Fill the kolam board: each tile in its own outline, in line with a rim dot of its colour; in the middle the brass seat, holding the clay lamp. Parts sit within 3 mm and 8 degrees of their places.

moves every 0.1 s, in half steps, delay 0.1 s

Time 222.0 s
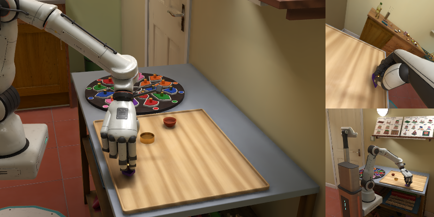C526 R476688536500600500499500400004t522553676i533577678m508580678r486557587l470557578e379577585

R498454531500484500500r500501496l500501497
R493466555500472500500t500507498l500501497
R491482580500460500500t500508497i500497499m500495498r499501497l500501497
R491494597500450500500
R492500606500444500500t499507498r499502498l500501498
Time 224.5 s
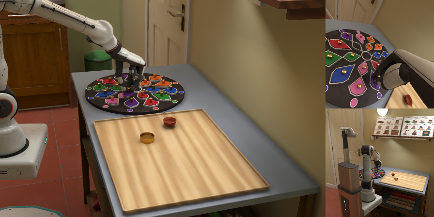C526 R466680668500600497569502573004t522553677i534577677m509580678r486561580l469559572e367576593

R493498610506444500500
R493498610506444502500
R492498607506444502500
R492506607504444501500
R493512599504448501500
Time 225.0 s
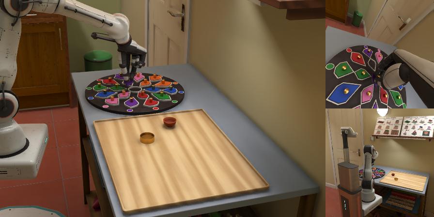C526 R464679698501600498522502598004t522553677i534577677m509580678r486561580l469559572e386581608

R494520576504462501500
R497522550506474502500
R499520527504486501500
R501516509
R500508500504500501500
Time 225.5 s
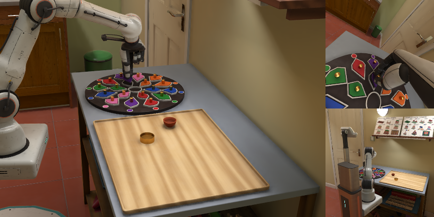C526 R463685714501600499495501600004t522553677i534577677m509580678r486561580l469559572e395588618

R499502497
hold
hold
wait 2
R499496497
R499496496
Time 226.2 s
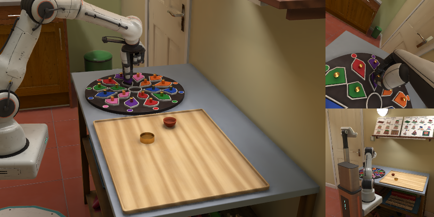C526 R463686714500600500495500600004t522553677i534577677m509580678r486561580l469559572e395588618

hold
hold
hold
R497498497500492500500
R498502495500484500500
R498506495500484500500
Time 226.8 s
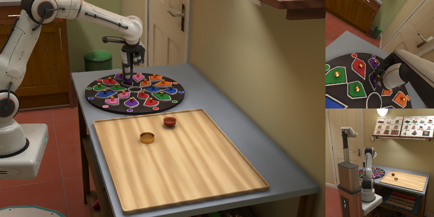C526 R463686714500600500489500599004t522553677i534577677m509580678r486561580l469559572e396589618

R498508495500488500500
R497510497
R499512497
R499510497
R499506497
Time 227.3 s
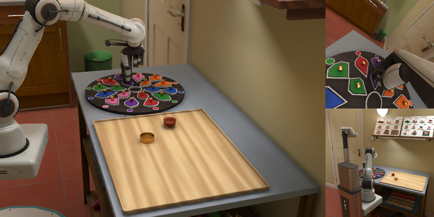C526 R463689713500600500484500599003t522553677i534577677m509580678r486561580l469559572e398590619

hold
hold
Rt498505499i500499500m500496498
Rt499502499m500498499
Rt500499500i500501500m500501500
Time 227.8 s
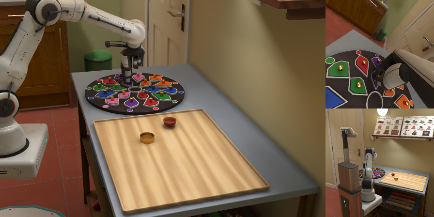C526 R462690713500600500484500599004t521553677i534577678m509580678r486561580l469559572e398590619

Rt500499500i500501500m500501500
Rt500498500i500502500m500502500
Rt500497500i500503500m500503500
Rt500494500i500507500m500506500r500499502l500499502
Rt500487500i500513500m500511500r500500505l500500504
Rt500483500i500516501m500514500r500499506l501497507
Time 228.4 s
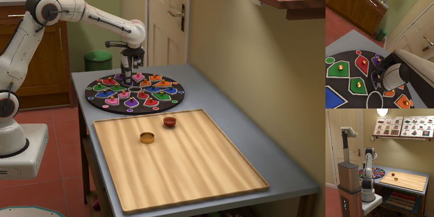C526 R463690713500600500484500599024t521543677i534588678m509590678r486561583l469559575e398590619

Rt500483500i500518501m500516500r500499504l501498504
Rt500483500i500518500m500517500r500496506l501497507
Rt500484500i500517500m500517500r500497505l501499506
Ri500514500r500498506l501499505
Ri500507500r500500503
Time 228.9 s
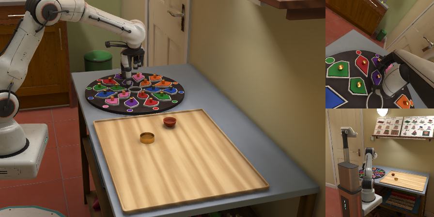C526 R463690713500600500484500599071t521520677i534612678m509613678r486557591l470556584e398590619

Rr500500503
hold
hold
R498490499
R499480497
R499470497
